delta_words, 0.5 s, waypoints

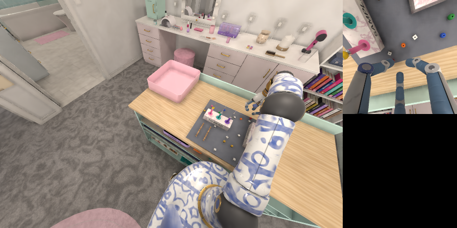R 526 605 437, 1 100 -1, -12 1 99, 29, tips 0 -23 147, 20 11 147, -20 11 147. Base. Camera 715, 0 83 56, 100 0 0

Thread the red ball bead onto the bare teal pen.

R right 45 down 61 near 2 cw 3 open 1t500500500i500500500m500500500 B500500500
